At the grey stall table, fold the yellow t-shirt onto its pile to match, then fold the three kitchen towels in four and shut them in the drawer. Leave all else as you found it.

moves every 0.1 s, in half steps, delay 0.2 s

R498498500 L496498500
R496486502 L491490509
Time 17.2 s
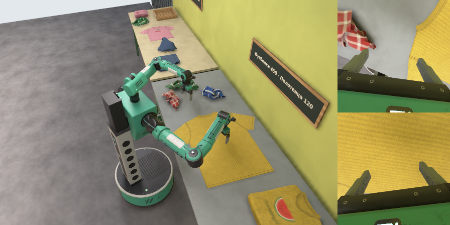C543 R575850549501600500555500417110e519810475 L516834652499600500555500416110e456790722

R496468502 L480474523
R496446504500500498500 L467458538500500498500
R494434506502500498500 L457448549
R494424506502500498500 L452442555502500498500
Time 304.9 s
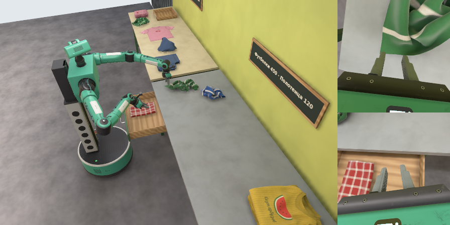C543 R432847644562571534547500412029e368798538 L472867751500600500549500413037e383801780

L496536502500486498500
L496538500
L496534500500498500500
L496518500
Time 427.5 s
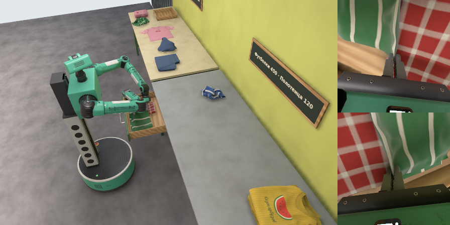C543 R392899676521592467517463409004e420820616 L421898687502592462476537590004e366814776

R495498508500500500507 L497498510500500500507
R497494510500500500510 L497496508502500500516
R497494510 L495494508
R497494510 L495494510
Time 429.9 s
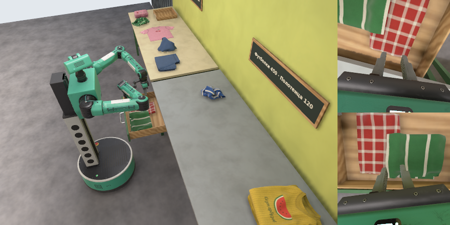C543 R397862678531594512544497410029e430799595 L419865710500600491468509594033e359790784

R541470457517474485500 L506464552504482500500
R541468457517474485500 L506466552504482500503e477480512
R541466455517474485500e486482385 L506464552504482502500
R539466455517474485500e480480381 L506464552504484502500
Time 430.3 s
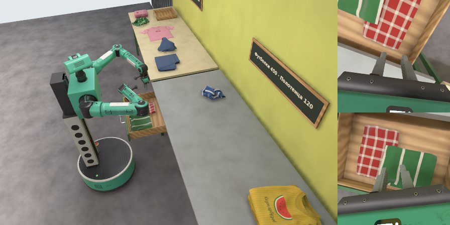C543 R406856670537588529560501420029e431795574 L421857720500600493456506590033e354787787

R539468457517474487500 L506464552504484500500
R537468457517476487500 L506464552504482500500
R537468455517476485500 L506466552504482502500
R537466455517474485500 L506464552504484502500
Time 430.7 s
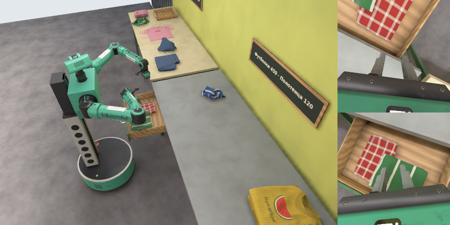C543 R414849661539580546574503433029e427791550 L423850732501600496446504584036e348782790

R535470460515476487500 L503468546504484500500
R530474466513480489500 L503472542504486500503
R522478474511484491500 L502478532504490500500
R517484481508488493500 L502484524502492500500
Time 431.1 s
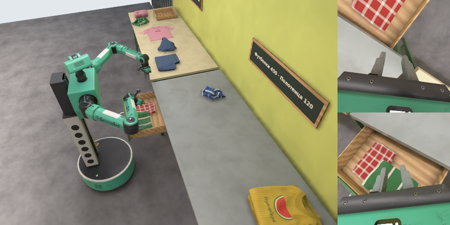C543 R422843652537570561585501447029e416791528 L424843742500600498436502576036e344781792

R509490489504494496500 L501490512
R502496496
hold
hold
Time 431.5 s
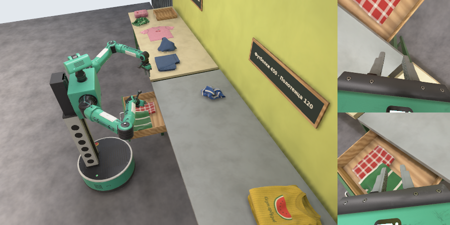C543 R426839648534565568589500455029e410790518 L425840747501600500431501572039e343780792

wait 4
L500498498
hold
hold
hold
B501499500
B504496500
B509491500
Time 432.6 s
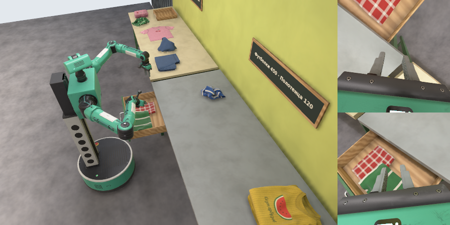C543 R426840648534564568589500455029e410790518 L425840747501600500431501573039e343780792

B515485500
B520480500
B525475500
B529471500
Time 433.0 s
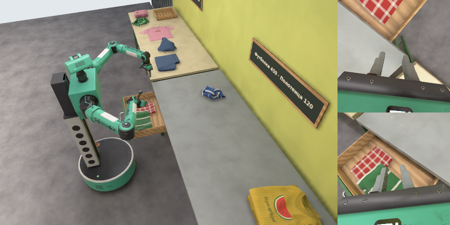C543 R429839646535565568589499455029e414790516 L429840745501600500431501573039e347780789

B533466500
B537463500
B541459500
B544456500
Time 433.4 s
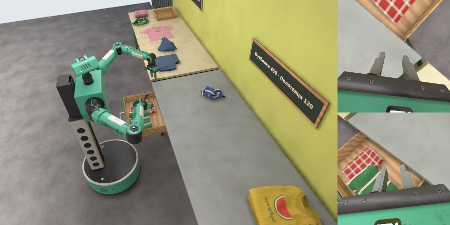C543 R444839637535565568589499455029e428790507 L443840736501600500431501573039e361780781

B547452501
L498498496 B549450501
B551448500
B552447500
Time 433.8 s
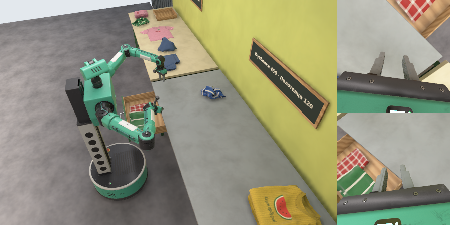C543 R465839623534565568589499455029e450790494 L465840723501600500431501573039e383780767

B554446500
B554447500
B554447500
B552447500
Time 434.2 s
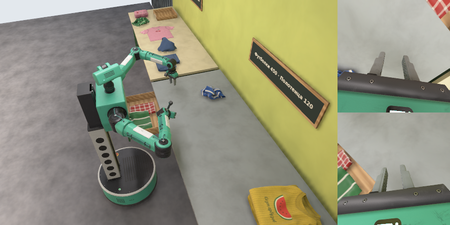C543 R491839607534564568590499455029e476790478 L491840706501600500431501572039e408780751

B552447500
B550449500
B549451500
B545454500
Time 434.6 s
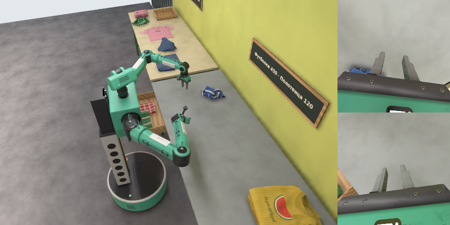C543 R518840591534565568590500455029e502790461 L517840690500600500431500572039e435780735

B543457500
B539461501
L496498500500500500500 B536464500
B531468500
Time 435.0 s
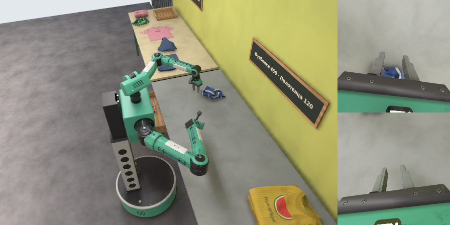C543 R541840576534564568590500455029e526790447 L541840675500600500431500572039e458780720

B527473500
B522478500
B517483500
B512488500
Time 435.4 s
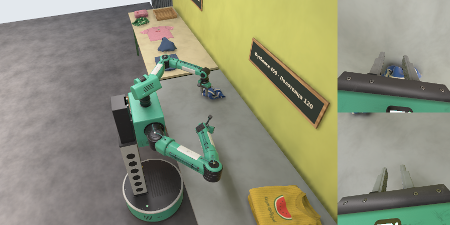C543 R557840566534564568590500456029e542790437 L557840665500600500431500572039e474780710

B507493500
hold
hold
hold
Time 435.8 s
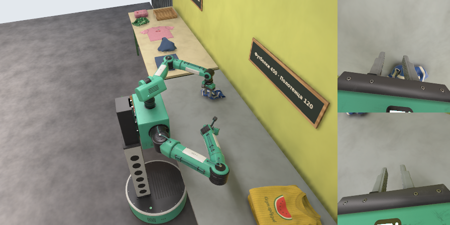C543 R564840562534564568590500456029e549790433 L563840661500600500431500572039e481780706

hold
hold
hold
hold
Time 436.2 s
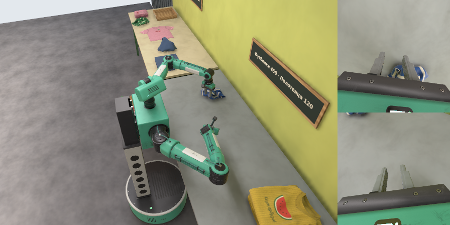C543 R564839562534564568590499455029e549790433 L563840662500600500431500572039e481780706

L497496514500492500500
L498492530500484500500
L499490544500476500500
L499488550500470500500
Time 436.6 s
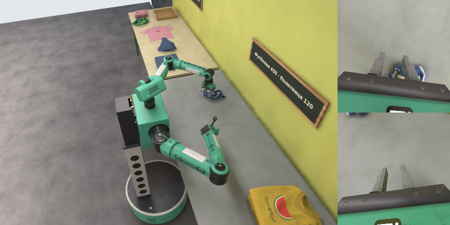C543 R564840562534564568590500455029e549790433 L563840662500600500430500571039e481780706

L500486556500466500500
L500484562500464500500
L498486566500464500500e484496505
L498486564500464500500e484496505
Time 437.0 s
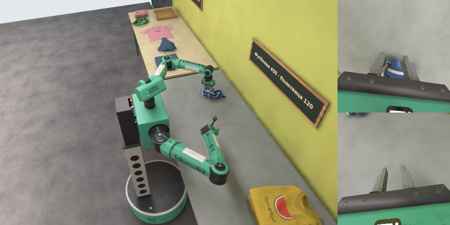C543 R564840562534564568590499455029e549790433 L564838673500600500417500556039e477780708

L498486564500464500500e490494503
L498486564502464500500
L500486564502464500500
L500486562500464500500
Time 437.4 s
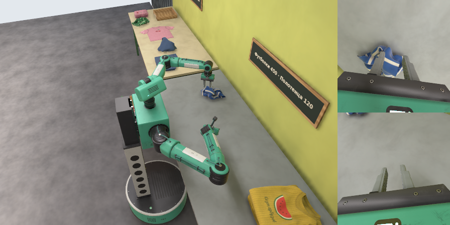C543 R564839562534564568590499455029e549790433 L564835686500600499405500532039e473780709

L500488560500464500500
L500492558500464500500
L502496554502464500500
L504498552502462500500
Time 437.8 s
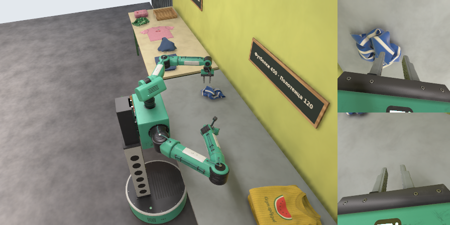C543 R564839562534565568590499455029e549790433 L565833700500600499400500506039e471780710

L503500550500462500500
L504500552500464498500e512498497
L504500552502464498500e510492495
L503500550502464500500e514494493
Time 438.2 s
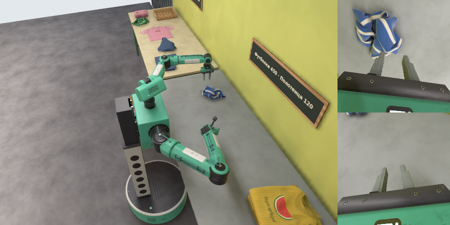C543 R564839562534564568590499455029e549790433 L566833711500600500402500479039e472780710

L503500544500468500500e520504495
L505498538500472500500e520506495
L502498530500478500500e518504495
L499498520502484500500e512500495
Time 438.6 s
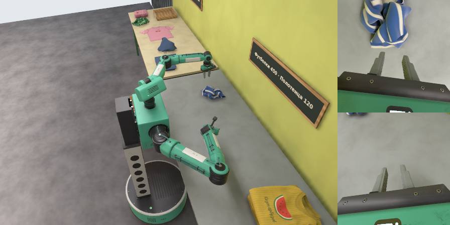C543 R564839562534565568590499455029e549790433 L567833722500600500410500456039e474780709

L499498510502492500500
hold
hold
hold
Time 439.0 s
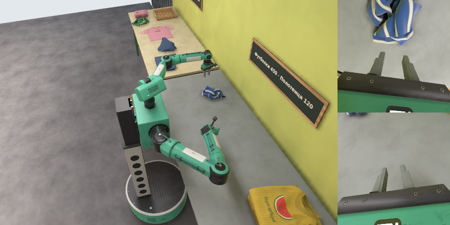C543 R564840562534565568590499455029e549790433 L568834727500600500416500445039e475780709

hold
hold
L498496496
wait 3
L500500502500506500500
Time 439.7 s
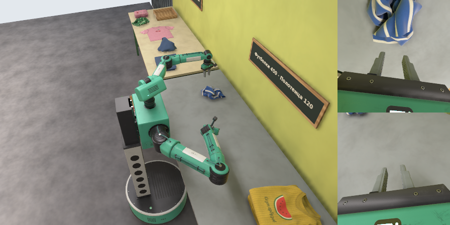C543 R564839562534565568590499455029e549790433 L568834727500600500416500445039e475780709

L503504508500516500497
L505510510502524500500
L505512512502528498500
L505514514502532498500
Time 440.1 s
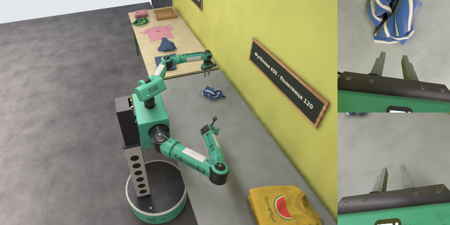C543 R564839562534565568590499455029e549790433 L568835728500600500413500452036e476780708

L505514518502536500500
L507514516502536500500
L507514516502536500497
L505516516504536500500
